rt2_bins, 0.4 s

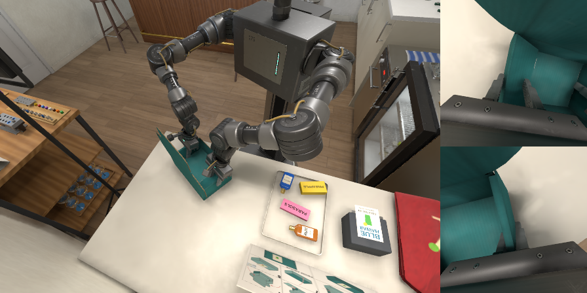R 551 -80 19, 29 -2 -96, -5 -100 0, 9. L 552 146 72, 25 -9 -96, -4 -100 8, 40. Base. Camera 754 509 852, -34 -49 -80, -75 65 -8

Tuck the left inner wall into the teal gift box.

0 128 128 128 128 128 128 237 134 127 97 137 117 127 162 128 128 128
